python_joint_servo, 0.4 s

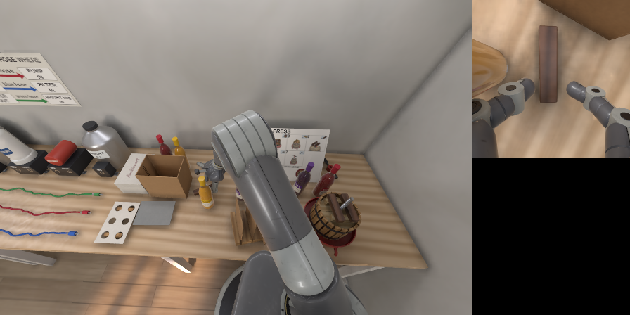R joints -57 44 -17 103 45 44 -51, 424 476 58, -11 35 -93, 79 60 13, 38, tips 0 -32 175, 30 125 157, 0 29 178, -30 125 157. Torso joints 755. Base. Camera 13 182 840, 61 21 -76, 32 -95 0
arm.servo_j([-0.992, 0.772, -0.290, 1.790, 0.780, 0.763, -0.890])
arm.gripper.move(0.038)
arm.move_thumb(0.000, -0.032, 0.175)
arm.move_index(0.030, 0.125, 0.157)
arm.move_middle(0.000, 0.029, 0.178)
arm.move_ring(-0.030, 0.125, 0.157)
torso.move(0.755)
base.move(0.000, 0.000, 0.000)

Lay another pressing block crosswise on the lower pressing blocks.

arm.servo_j([-0.976, 0.816, -0.270, 1.784, 0.834, 0.726, -0.925])
arm.gripper.move(0.039)
arm.move_middle(0.000, 0.030, 0.178)
